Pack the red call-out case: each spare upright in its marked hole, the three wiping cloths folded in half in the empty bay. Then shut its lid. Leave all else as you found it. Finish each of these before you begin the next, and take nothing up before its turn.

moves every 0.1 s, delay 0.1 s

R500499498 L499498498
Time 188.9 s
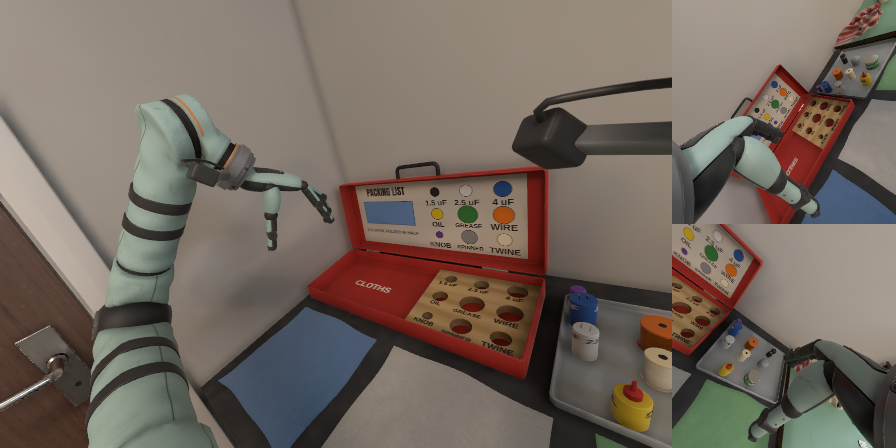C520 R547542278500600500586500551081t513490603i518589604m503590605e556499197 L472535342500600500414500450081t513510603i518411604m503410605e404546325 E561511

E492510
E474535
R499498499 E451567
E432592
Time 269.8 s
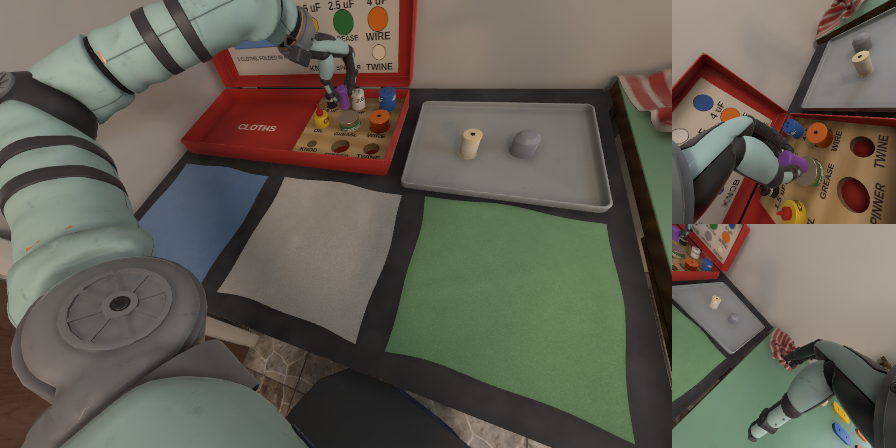C555 R584530259500600500534500594081t513490603i518589604m503590605e603507170 L483570364500600501423501436015t513474604i518447605m503447605e402530315 E538542

L465499491
L468502491
L472507492
L481515494
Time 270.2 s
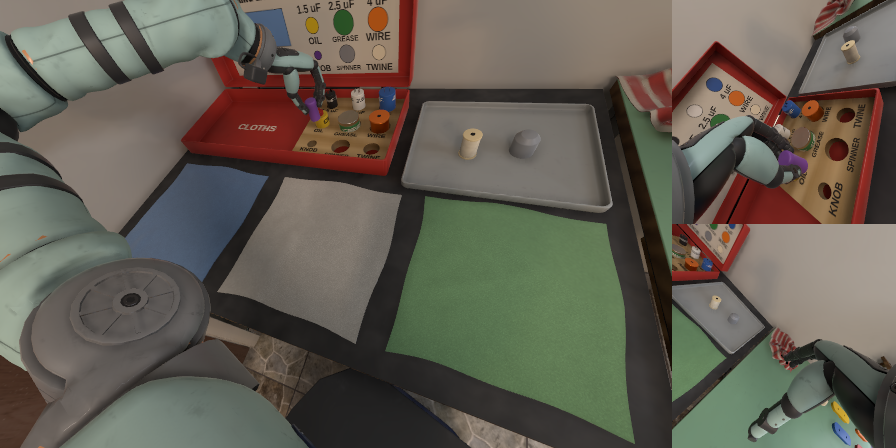C555 R584530259500600500534500594081t513490603i518589604m503590605e603507170 L469571361500600500423501436015t513474604i518447605m503447605e392521303 E538542

L490520496
L496519498
L498515499
L499510499
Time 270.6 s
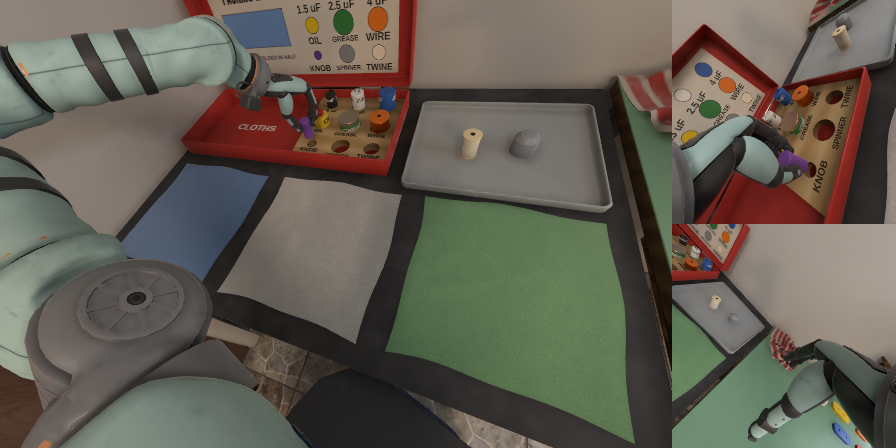C555 R585530259500600500534500594081t513490603i518589604m503590605e603507170 L465580359500600500423500436015t513474604i518447605m503447605e390519300 E538542

L500506499
L500502499
hold
hold
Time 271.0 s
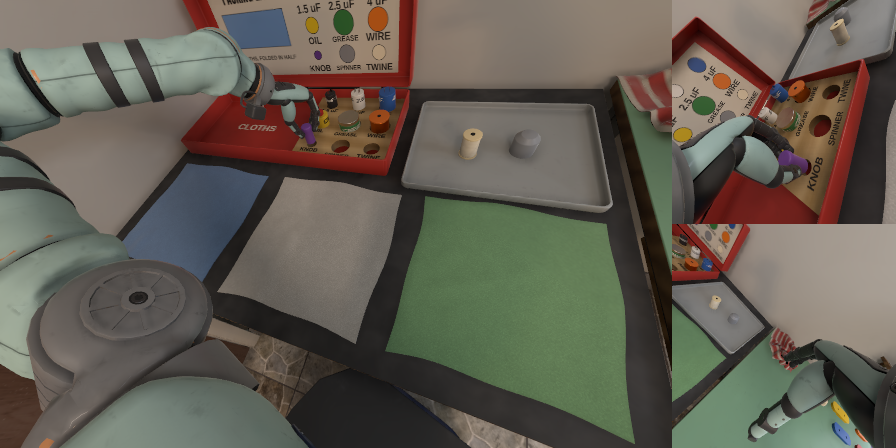C555 R584530259500600500534500594081t513490603i518589604m503590605e603507170 L464583360500600500423500436015t513474604i518447605m503447605e391520300 E538542

hold
L500499498
L499501498
L499502499
L500502499
L500503499
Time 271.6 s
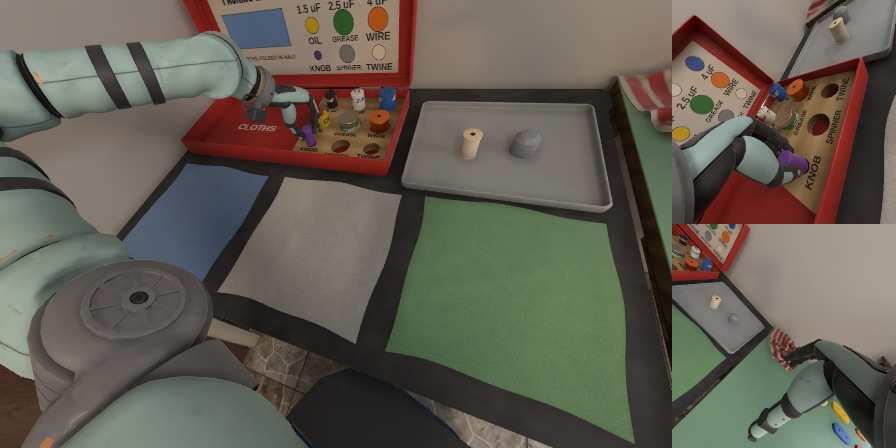C555 R584530259500600500534500594081t513490603i518589604m503590605e603507170 L464584359500600500423500436015t513474604i518447605m503447605e391520301 E538542

L499504499
L499504499
L500504499
L500504499
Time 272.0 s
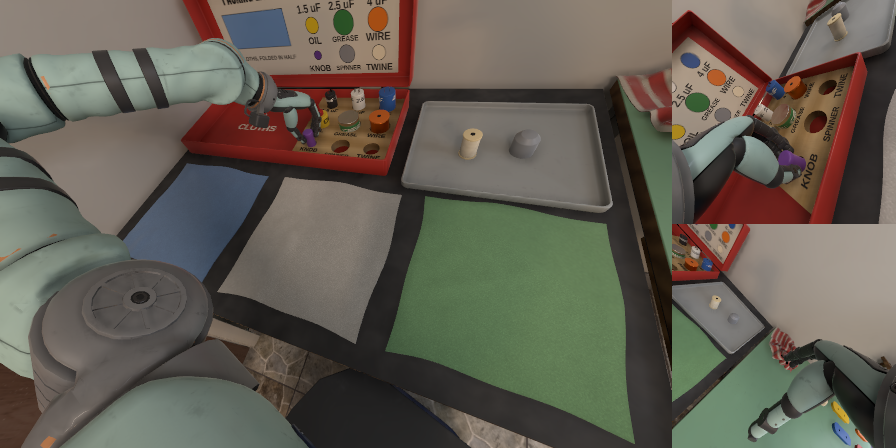C555 R584530259500600500534500594081t513490603i518589604m503590605e603507170 L464587359500600500423500436015t513474604i518447605m503447605e391520301 E538542

L499503498
L500502498
L500501499
hold
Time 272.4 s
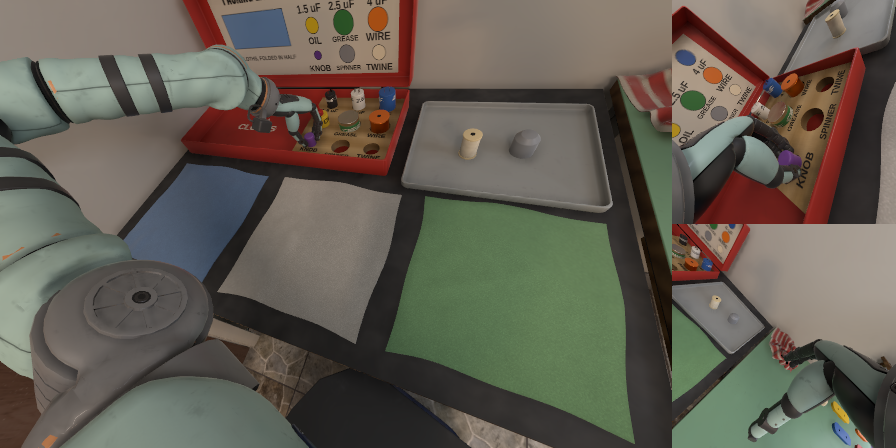C555 R584530259500600500534500594081t513490603i518589604m503590605e603507170 L464589359500600500423500436015t513474604i518447605m503447605e391521302 E538542

hold
Lt501489497i499507498m501504498
Lt500496499i500502499m500501499
Lt500501500i500499500m500499500
Lt500501500i500499500m500499500
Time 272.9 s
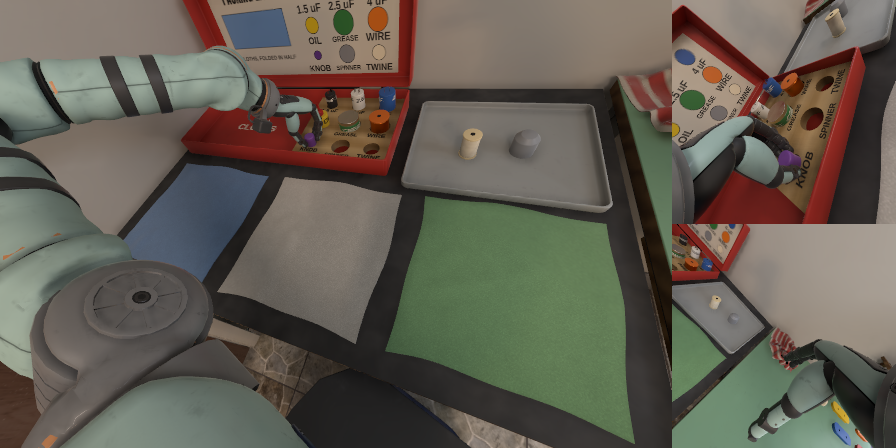C555 R584530259500600500534500594081t513490603i518589604m503590605e603507170 L464589359500600500423500436016t512475605i518446605m503447605e391521302 E538542

Lt500502500i500498500m500498500
Lt500502500i500498500m500497500
Lt500506500i500495500m500494500
hold
hold
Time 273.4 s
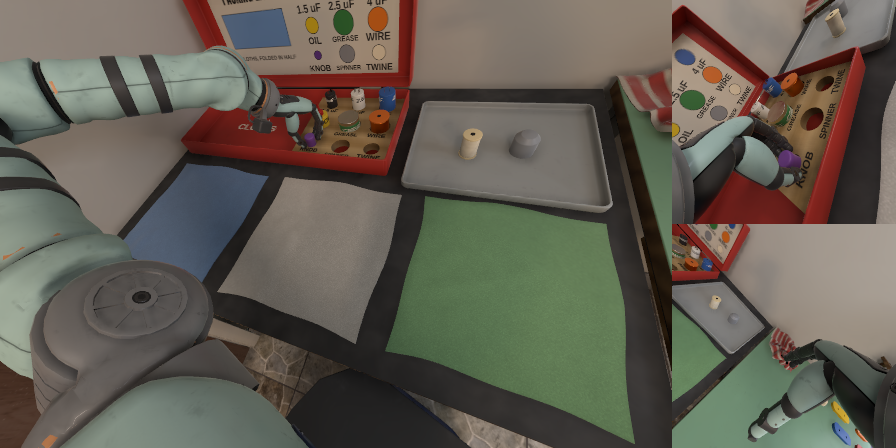C555 R584530259500600500534500594081t513490603i518589604m503590605e603507170 L464589359500600500423500436023t512479605i518443605m503443605e391521302 E538542

hold
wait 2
L500496499t500504500i500495500m500495500
L500493499t500510500i500489500m500490500
L499489499t501510500i500489500m500490500
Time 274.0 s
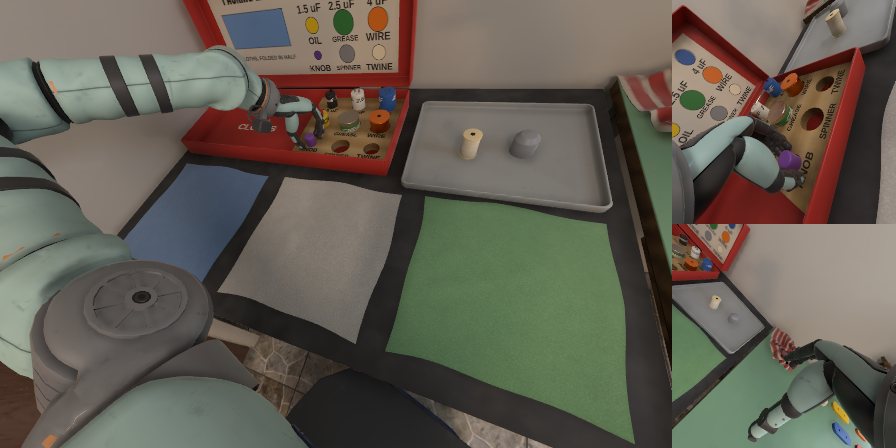C555 R584530259500600500534500594081t513490603i518589604m503590605e603507170 L464588359500600500423500436032t512483605i518439605m503438605e391521302 E538542

L499485499
L500482499
L501479498t500502500
L505477498
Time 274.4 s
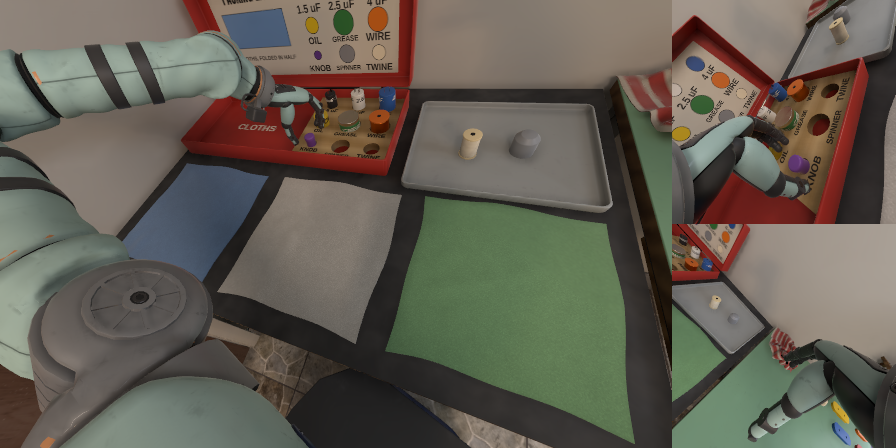C555 R584530259500600500534500594081t513490603i518589604m503590605e603507170 L464583359500600500423500436052t513492605i518428605m503429605e391519300 E538542

L510477497
L518483495
L526490493500501500500
L531495492500502500500
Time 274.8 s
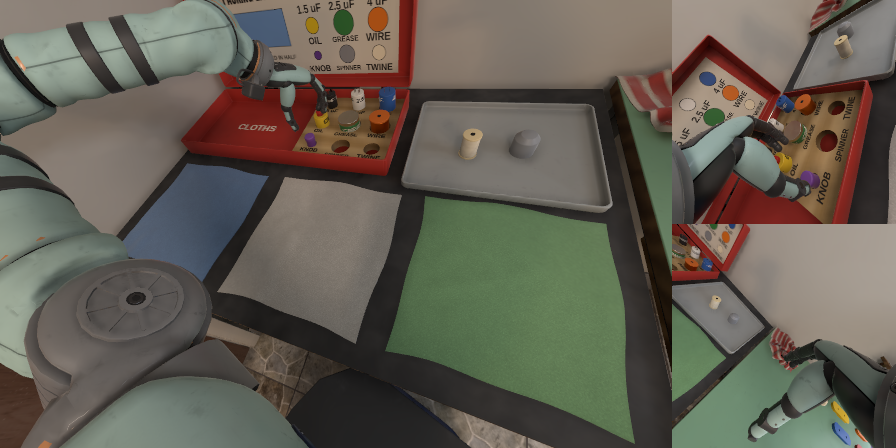C555 R584530259500600500534500594081t513490603i518589604m503590605e603507170 L469574358500600500423500436053t513494605i518428605m503429605e391520302 E538542

L533498491500502500500
L534498490500502500500
L535498490500503499500e521518524
L536498490500503499500e524515523
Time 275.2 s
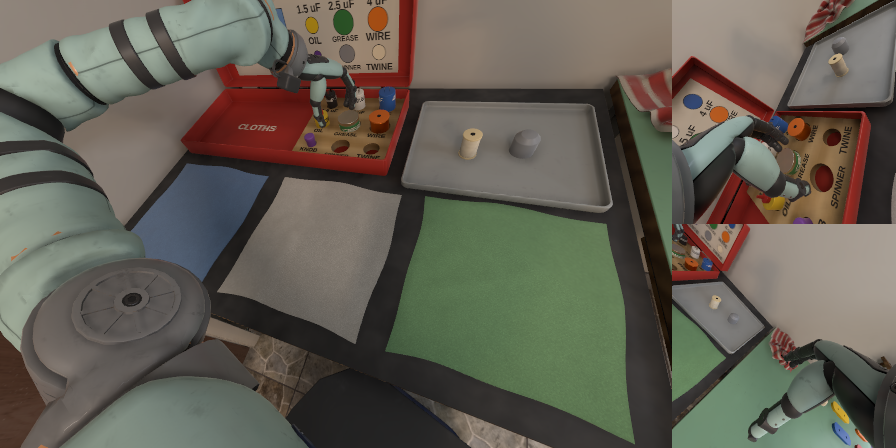C555 R584530259500600500534500594081t513490603i518589604m503590605e603507170 L484573355499600500421499438053t513494605i518428605m503429605e397528311 E538542

L536498490501503500500
L535499491501503500500
L535498491500502499500
L535498490500502499500
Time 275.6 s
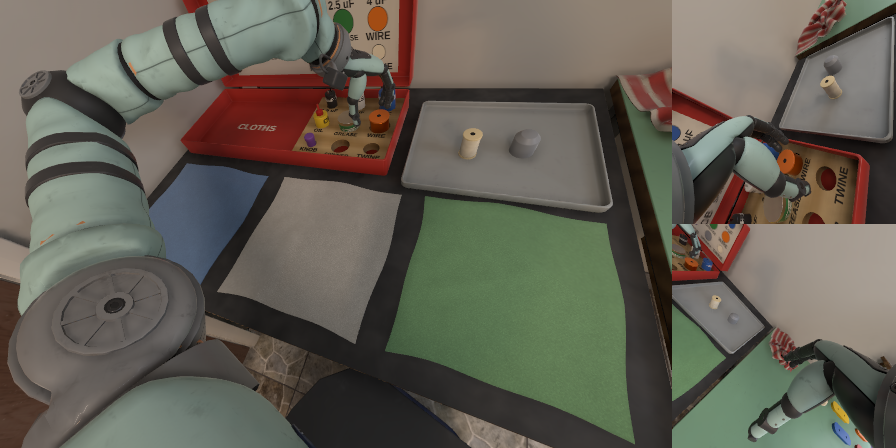C555 R584530259500600500534500594081t513490603i518589604m503590605e603507170 L500573351499600500418500442053t513494605i518428605m503429605e408534320 E538542

L535499490500503500500
L535499490500503500500
L535498490
L535498491501502499500
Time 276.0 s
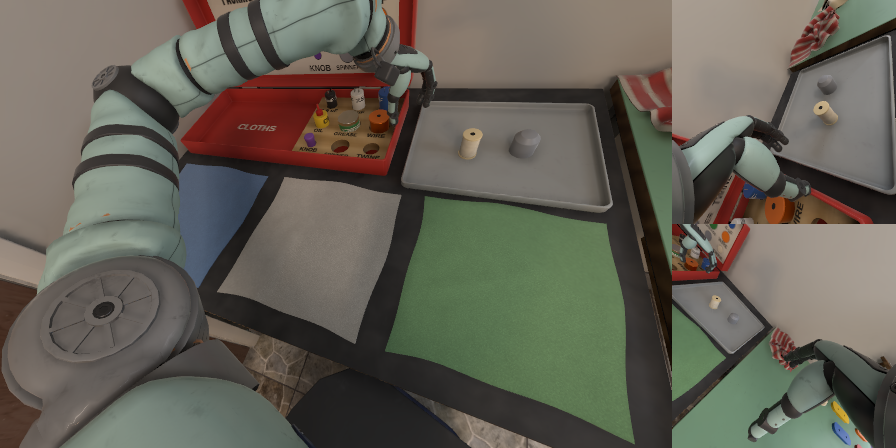C555 R584530259500600500534500594081t513490603i518589604m503590605e603507170 L516573347499600499416499445053t513494605i518428605m503429605e423539327 E538542

L535499491501503499500
L535498490500503500500
L535498490500503500500
L535499491501503499500
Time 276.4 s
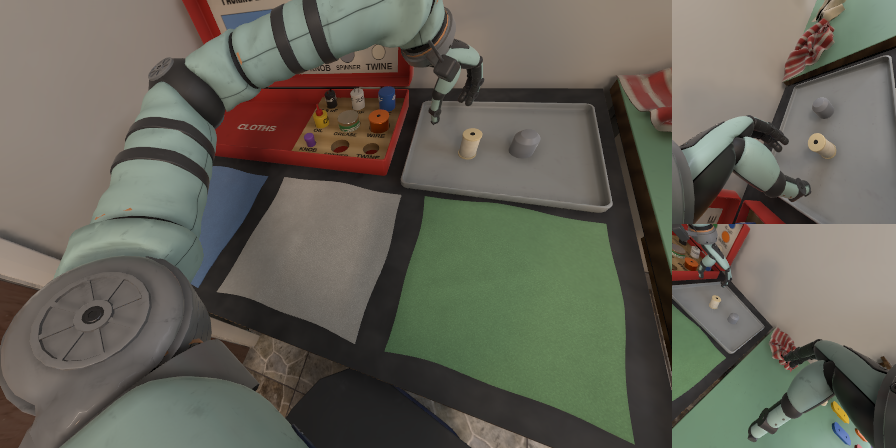C555 R584530259500600500534500594081t513490603i518589604m503590605e603507170 L532573343499600499414499448053t513494605i518428605m503429605e438541330 E538542

L534498491501502499500
L533498491500502499500
L533499491500502499500
L531502492501502499500
